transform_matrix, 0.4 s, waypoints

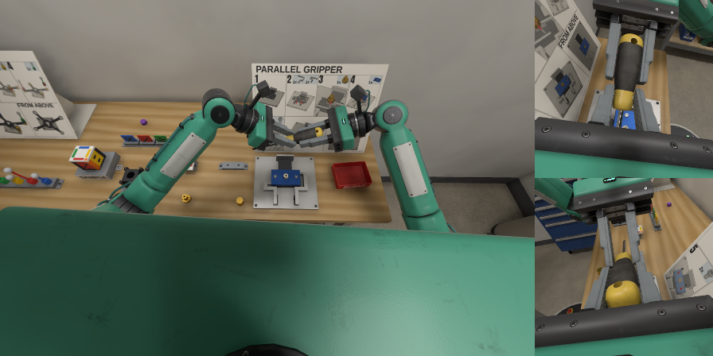R 481 -73 217, -8 93 -35, 100 9 -1, 33. L 478 -37 213, 6 -84 -55, -100 -8 0, 26. Base. Head 4 63. Camera 118 3 678, 45 3 -89, 6 -100 0
right matrix: -0.017 0.996 -0.084 0.481 0.349 0.085 0.933 -0.073 0.937 -0.013 -0.350 0.217; gripper: 0.033
left matrix: 0.047 -0.997 0.063 0.478 -0.543 -0.079 -0.836 -0.037 0.838 0.005 -0.545 0.213; gripper: 0.026
base: 0.000 0.000 0.000
head: 0.062 1.100

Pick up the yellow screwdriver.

right matrix: -0.016 0.997 -0.072 0.481 0.348 0.074 0.935 -0.073 0.938 -0.010 -0.348 0.217; gripper: 0.000
left matrix: 0.047 -0.997 0.064 0.477 -0.550 -0.079 -0.831 -0.038 0.834 0.004 -0.552 0.214; gripper: 0.056
base: 0.000 -0.001 0.000
head: 0.060 1.098
